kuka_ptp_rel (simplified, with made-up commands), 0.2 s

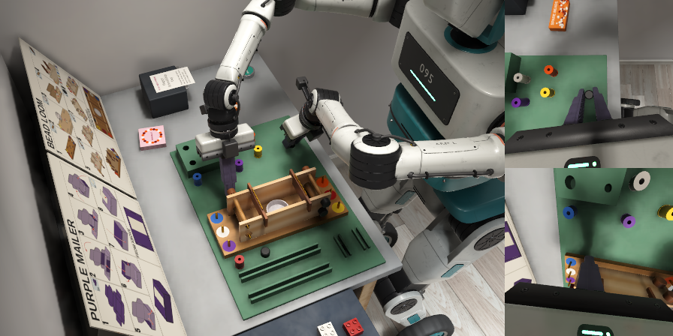R joints 95 26 -112 77 -68 57 -52, 555 -76 57, 5 33 -94, -100 -6 -7, 0. L joints 93 -10 -112 93 -103 45 -147, 339 -211 24, 9 -42 -91, -97 -23 1, 21. Torso joints 324. Base. Camera 758 681 1114, -20 -60 -78, -95 32 0

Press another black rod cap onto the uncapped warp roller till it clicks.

L: PTP_REL {A1 1.41, A2 0.53, A3 1.45, A4 0.82, A5 1.78, A6 1.15, A7 -0.42}
L: GRIP(9.3)
